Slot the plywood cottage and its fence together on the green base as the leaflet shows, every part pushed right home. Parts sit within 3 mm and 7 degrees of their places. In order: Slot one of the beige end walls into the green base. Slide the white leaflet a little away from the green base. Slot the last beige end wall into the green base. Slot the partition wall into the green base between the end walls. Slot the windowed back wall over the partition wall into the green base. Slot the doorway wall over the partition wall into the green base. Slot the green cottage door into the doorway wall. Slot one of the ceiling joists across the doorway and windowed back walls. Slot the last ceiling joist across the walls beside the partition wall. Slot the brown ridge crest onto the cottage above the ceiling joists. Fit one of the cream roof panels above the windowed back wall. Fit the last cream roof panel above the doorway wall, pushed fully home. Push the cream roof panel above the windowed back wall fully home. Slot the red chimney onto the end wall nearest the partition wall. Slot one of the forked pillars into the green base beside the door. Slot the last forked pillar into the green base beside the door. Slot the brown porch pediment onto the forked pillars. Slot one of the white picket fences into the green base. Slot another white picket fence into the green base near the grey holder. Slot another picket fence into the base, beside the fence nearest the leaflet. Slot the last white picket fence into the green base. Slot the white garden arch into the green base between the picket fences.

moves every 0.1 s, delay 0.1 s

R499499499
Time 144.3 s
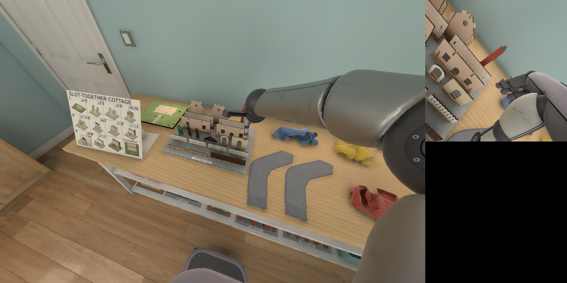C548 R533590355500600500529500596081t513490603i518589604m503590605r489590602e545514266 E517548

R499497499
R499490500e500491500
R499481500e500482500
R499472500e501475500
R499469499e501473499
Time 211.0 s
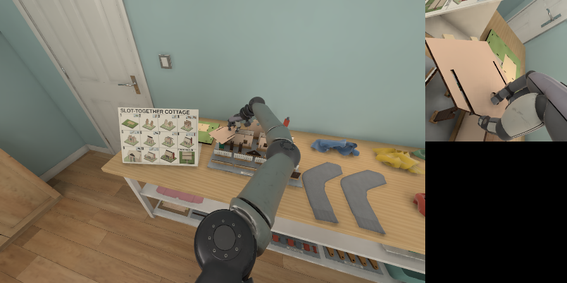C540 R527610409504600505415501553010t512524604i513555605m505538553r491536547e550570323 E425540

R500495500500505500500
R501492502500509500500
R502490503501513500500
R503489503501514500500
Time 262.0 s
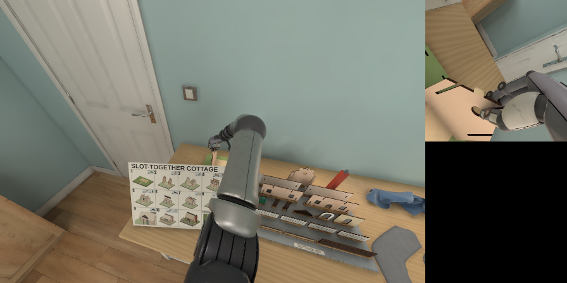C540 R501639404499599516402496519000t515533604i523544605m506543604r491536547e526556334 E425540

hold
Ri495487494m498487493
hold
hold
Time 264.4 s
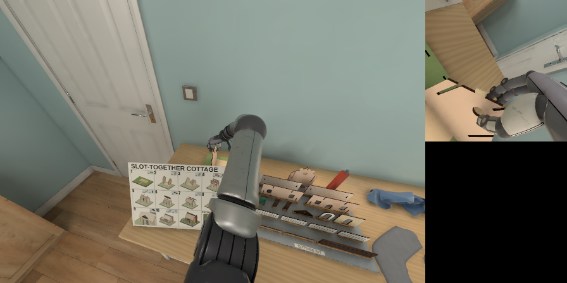C540 R501640403499599515402497519018t513524604i522555606m505554605r491533552e526555333 E425540

hold
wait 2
R499496499
R499490499
R499482499
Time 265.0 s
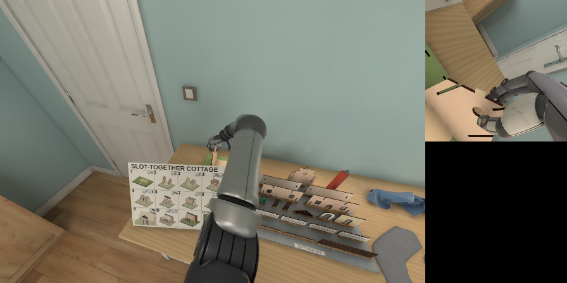C540 R501639403499599515402497519018t513524605i520555606m505554605r491534555e526555333 E425540

R499474498
R500469498499501499500
R500467498497505499500
R502471496494509498500
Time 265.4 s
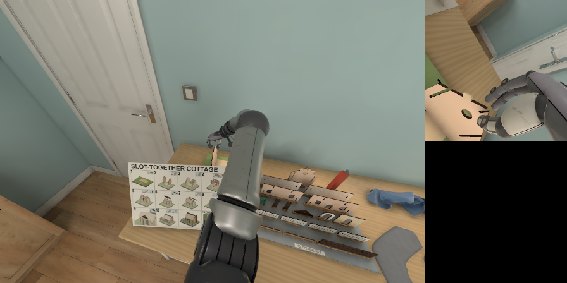C540 R501632403500599515402497519018t513524605i520555606m505554605r491534555e526550331 E425540

R506478493491514497500e489480495
R509487490488517497500e488484496
R513494487487519498500e489487497
R515499484486519498500
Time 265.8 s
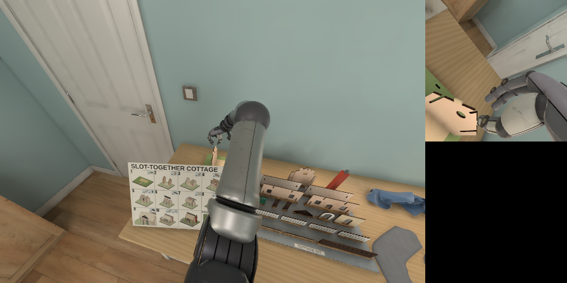C540 R503624401504600505405502533018t513524605i520555606m505554605r491534555e523543329 E425540

R518502482486519499500
R519504480486519500500
R520507479486519501500
R521508478486519501500
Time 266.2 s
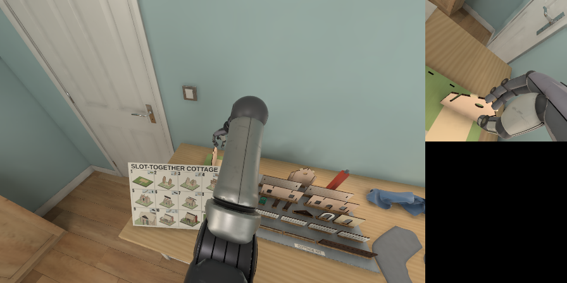C540 R509625394504599487415510552018t513524605i520555606m505554605r491534555e521539328 E425540

R521508477486519502500
R521508477487518503500
R520509477488517503500
R516508481490514503500e502501500
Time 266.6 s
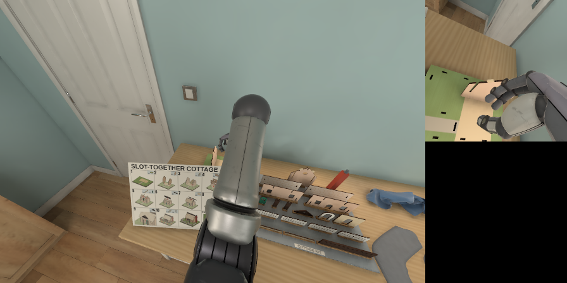C540 R517627387497596471429518568018t513524605i520555606m505554605r491534555e523538327 E425540

R509504488
hold
R500500497
hold
